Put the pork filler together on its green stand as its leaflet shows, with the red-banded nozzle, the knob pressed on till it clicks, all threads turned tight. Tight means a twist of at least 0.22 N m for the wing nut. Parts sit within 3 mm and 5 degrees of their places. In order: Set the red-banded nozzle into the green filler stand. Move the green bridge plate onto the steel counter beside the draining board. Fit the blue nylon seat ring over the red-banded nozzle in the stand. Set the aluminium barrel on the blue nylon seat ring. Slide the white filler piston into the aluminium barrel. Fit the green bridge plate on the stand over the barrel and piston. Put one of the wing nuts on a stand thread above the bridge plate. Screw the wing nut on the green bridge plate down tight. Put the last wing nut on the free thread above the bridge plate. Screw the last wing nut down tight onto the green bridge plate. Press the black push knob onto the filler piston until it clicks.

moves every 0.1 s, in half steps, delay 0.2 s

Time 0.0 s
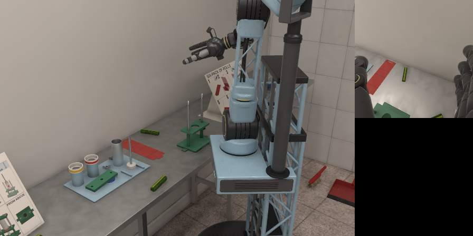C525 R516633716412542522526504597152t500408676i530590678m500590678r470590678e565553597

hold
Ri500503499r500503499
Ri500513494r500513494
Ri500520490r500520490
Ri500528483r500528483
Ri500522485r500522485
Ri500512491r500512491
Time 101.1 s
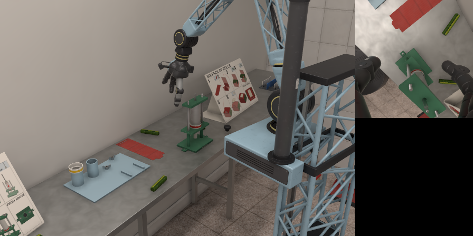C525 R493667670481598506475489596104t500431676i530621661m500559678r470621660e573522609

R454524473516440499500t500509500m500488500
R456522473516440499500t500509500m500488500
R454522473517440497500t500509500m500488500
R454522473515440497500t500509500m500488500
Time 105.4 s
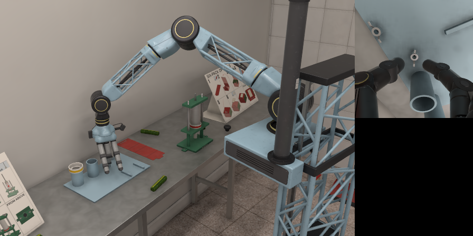C525 R416726625501600500545500411030t500472676i530622659m500525678r470625657e508587643

R500510498500500500500
R502512500
R500512500
R500512500
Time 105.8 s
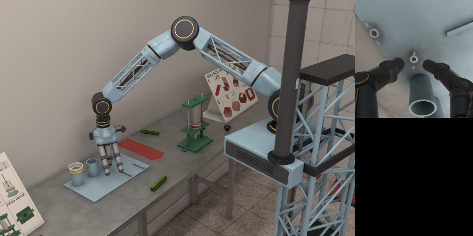C525 R417728625500600500545500411030t500472676i530622659m500525678r470625657e508588643

R500512500
R500512500
R500512500
R500510500
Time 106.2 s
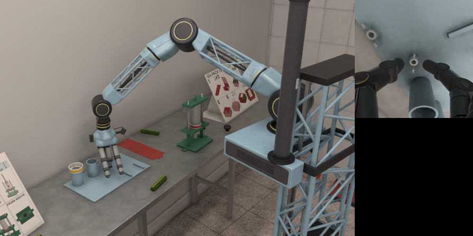C525 R417731625500600500545500411030t500472676i530622659m500525678r470625657e507590643

R500510502
R500510502
R500500500
hold
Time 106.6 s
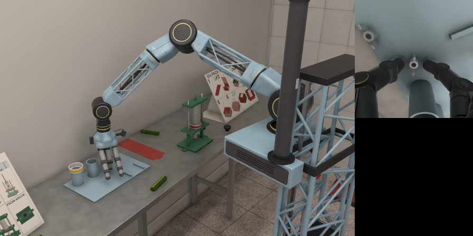C525 R417733625500600500545500411030t500473676i530622659m500525678r470625657e506591643

Rt500499500
R502500500
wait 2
Rt500501500i500502498m500498500
Rt500504500m500495500
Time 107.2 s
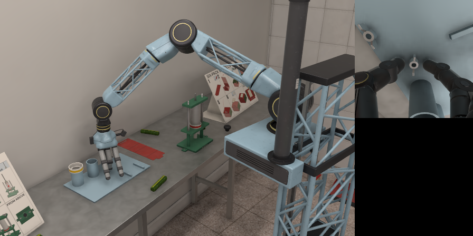C525 R417733625500600500545500411030t500472676i530622659m500526678r470625657e506591643

Rm500495500
Rt500504500m500495500
Rt500505500m500495500
Rm500495500
Rt500505500m500495500
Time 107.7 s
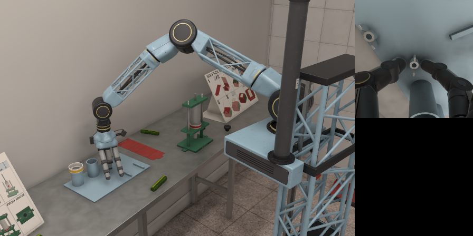C525 R417733625500600500545500411023t500475676i530621660m500521678r470625657e506591643

Rt500505500m500494500
Rt500505500m500494500
Rt500501500m500498499
Rt500504498i500502498m500493497r500497502
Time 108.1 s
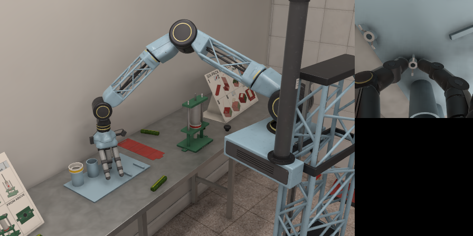C525 R417733625500600501545500411014t500479676i530621660m500516679r470625657e506591643

Rt500507497i500498502m500489495r500493506
Rt500508497i500494505m500488495r500493506
Ri500492506m500490496r500492506
Rt500505499i500492506m500494498r500492506
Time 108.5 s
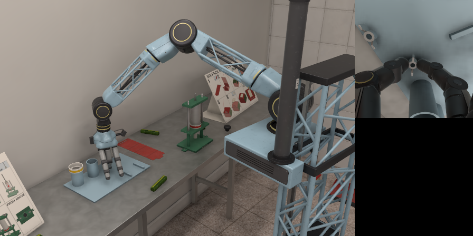C525 R417733625500600501545500411012t500479676i530620661m500514678r470622659e506591643

Rt500506498m500493497r500492506
Ri500494504m500491497r500492505
R500498500t500508497m500489496r500492505
R502490500i500495503m500488495r500492505
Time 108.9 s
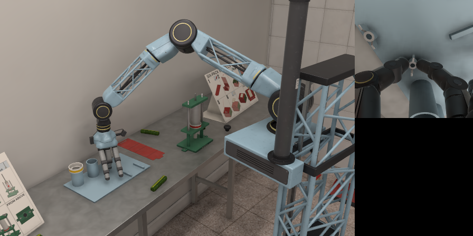C525 R417733625500600501545500411011t500480676i530612668m500514678r470612667e506591643

R504480503500502500500t500507497i500495503m500490496r500492505
R507466505t500505499m500494498r500494503
R515456509500504500500t500504499i500499500m500495498r500499500
R535440521500510502500i500502499r500503498
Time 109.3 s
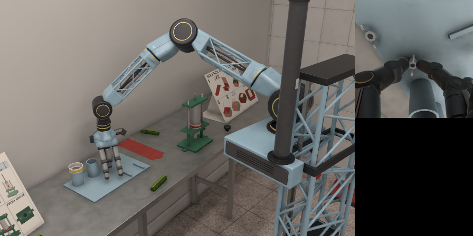C525 R417731626500600501544501410011t500480676i530606671m500514678r470603673e507589643

R556426536499518504500i500502498r500506497
R574420549500526508500m500494498r500505497
R583424555502532513500t500506498m500492497r500501499
R585430556503536515500i500496502m500491497r500497501
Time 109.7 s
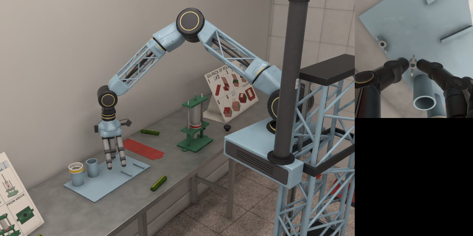C525 R424719630498600501537501407012t500480676i530606671m500515678r470603673e516577644

R583434553503538515500t500507497i500493504m500489496r500494503
R583436553503542517500t500508497i500492504m500488495r500493503
R585436556500544518500i500493503r500494503
R590436559498548518500r500496502
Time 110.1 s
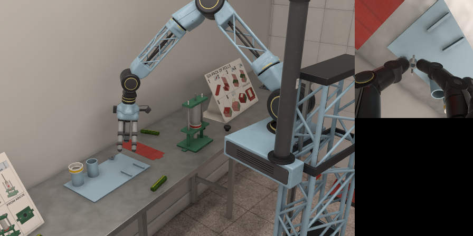C525 R441703642487599505512507401011t500480676i530602672m500514678r470602673e535555642

R594436561499552516500i500497501
R595436564497556514500
R595436564494558511500
R597440568489560506500
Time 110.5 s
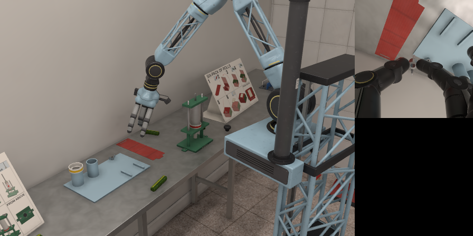C525 R457691652477597511480506402011t500480676i530596675m500514678r470596675e555537632

R597440568486560499500
R597440568483560493500
R595440568482558490500
R594442570480556488500
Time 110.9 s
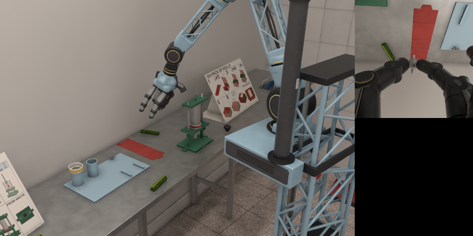C525 R481676668476596516436497424011t500480676i530595676m500514678r470596676e572527624

R594444570478554486500
R596450572479552484500
R599460575481550484500
R598480572484544487500
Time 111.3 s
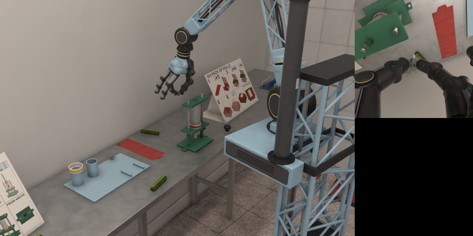C525 R499665680487598512412494453011t500480676i530595676m500514678r470596676e583523620

R587504564489534492500
R566522548493522495500
R541534531497512495500t500507497m500490496r500499501
R520532514500506498500t500506498i500499501m500491497
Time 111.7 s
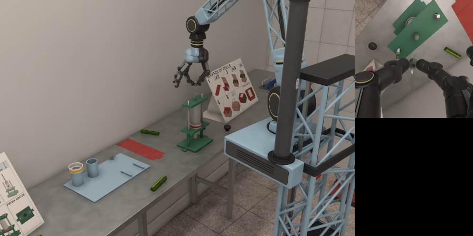C525 R523658696498600501401498489011t500480676i530595676m500514678r470596676e587523623

R507518505500502498500t500505498i500501500m500493497r500501500
R502504500t500504499i500502499m500494498r500502499
Rt500503499i500506497m500495498r500506497
Ri500508496m500494498r500508496
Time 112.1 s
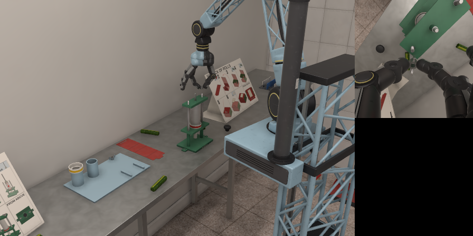C525 R529664700500600499400500496011t500480676i530595676m500514678r470595676e587525627

Ri500508496r500508496
Ri500506497r500506497
R500500498
R501504496
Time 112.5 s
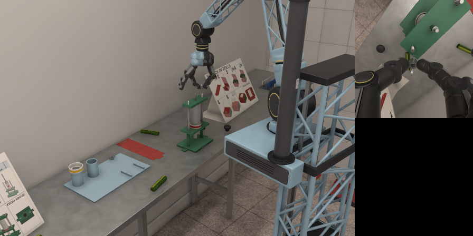C525 R529664700500600499400500496012t500480676i530602672m500515678r470603673e587525628

R502506492i500502499r500501499
R502508492
R500508492
R502508492
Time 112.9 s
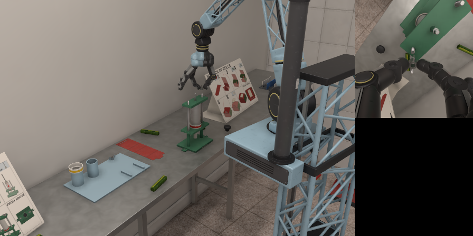C525 R529665699500600499400500496012t500480676i530606671m500515678r470606671e587525627

R502508492
R502506492
R502506492
R501508496
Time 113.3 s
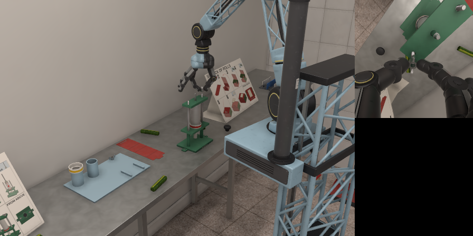C525 R529667697500600499400500495012t500480676i530607670m500515678r470607670e586525627

R500510500
R500512500
R500512500
R500510498
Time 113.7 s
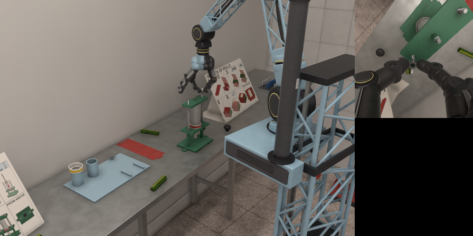C525 R529669697500600499400500495012t500480676i530607670m500515678r470607670e586525628

R500510500
R500510500
R500512500
R500512500
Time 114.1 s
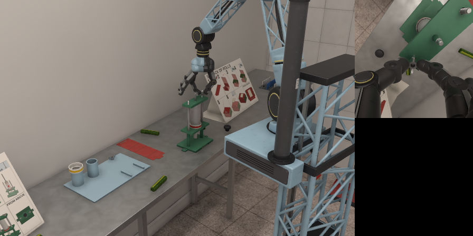C525 R529671697500600499400500495012t500480676i530607670m500515678r470607670e586526629

R500510500
R500496500t500504499m500493498
Ri500498501r500498501
hold
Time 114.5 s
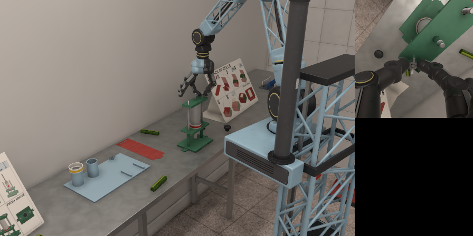C525 R529673696500600500400500495011t500480676i530607670m500515678r470607670e585527630

Rt500505498i500497501r500498501
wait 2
R500500502t500502499m500496498
R500502502t500499500i500501500m500499500
R500500500m500501500
Rt500499500
R505500503502500502500t500499500m500501500
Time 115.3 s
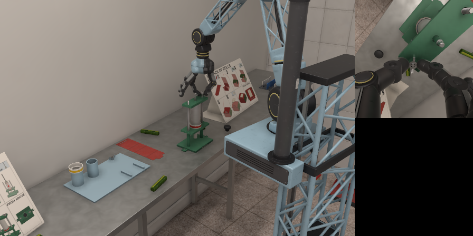C525 R529673696500600499400500495013t500479676i530604671m500515679r470605671e585527630

R509502504t500499500m500501500
R510500502t500495500i500501499m500505500r500502499
R508500502t500492500i500510493m500510499r500510493
Rt500490500i500514491m500513498r500514491
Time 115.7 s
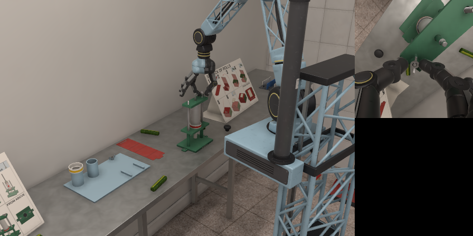C525 R530673697499600500400499495018t500478676i530604671m500519679r470605671e586526629

Rt500492500i500512492m500512498r500513491
Rt500496500i500509493m500504500r500510492
Ri500507494r500506495
R504500503500502500500i500506495m500497501r500505496
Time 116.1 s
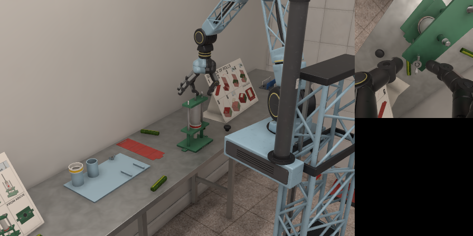C525 R531673697499600500400499495040t500468676i530617663m500532677r470619662e586526629

R513500519500506500500m500498500
R524500533500510500500
R540500526500512500500
R548500503500514500500
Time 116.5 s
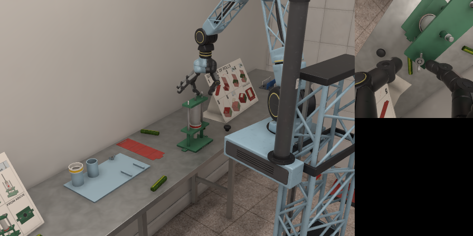C525 R533673699499600500400499498039t500468676i530624657m500530678r470625657e587526630

R544500474500514500500
R529500457500512500500m500496499
R502502447500512498500m500495499
R474502446500512498500m500497500
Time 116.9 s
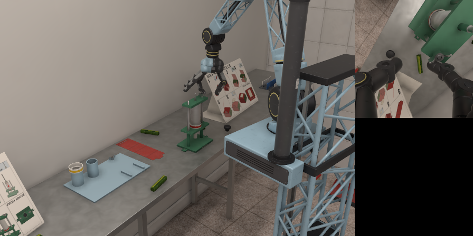C525 R541672699499600500400499509041t500468676i530624657m500532678r470625657e589525628

R454502466498512500500
R447502491498510500500
R456502524498510500500m500506502
R475502542498512500500m500507502
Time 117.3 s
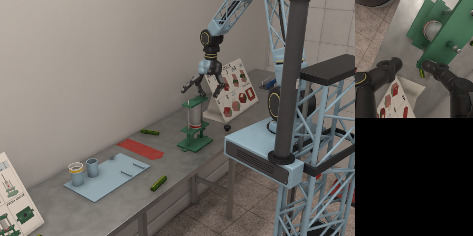C525 R536672691499600501402499519032t500468676i530624657m500523677r470625657e588523622

R505502548500512500500m500507502
R529500540500512500500m500505501
R544500513500512500500
R547500487502514500500m500500499
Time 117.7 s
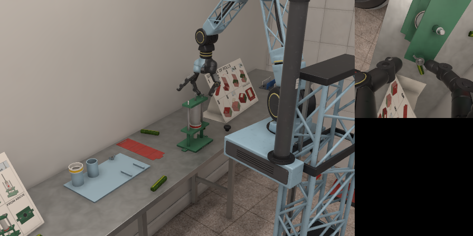C525 R532673698499600500403499526039t500468676i530624657m500530679r470625657e585526628

R534500462502514500500m500497499
R512500449500512500500m500494499
R481500449498512498500m500492498
R458502457498512498500m500496499
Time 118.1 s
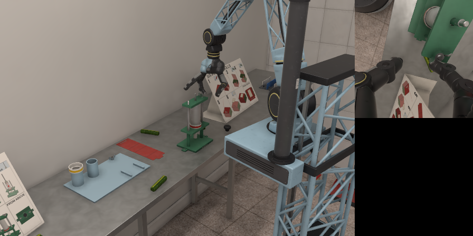C525 R542672695499600501407499537043t500468676i530624657m500534679r470625657e588524624

R446502485498510500500
R449504510498510500500
R466502536498512500500m500506502
R491502547498512500500m500507502
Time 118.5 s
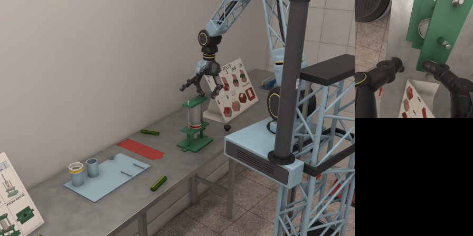C525 R534672689499600501411499545032t500468676i530624657m500523676r470625657e586523621

R520500543500512500500m500507502
R539500528500512500500m500505502
R545500497500512500500m500502501
R540502471500514500500m500499500
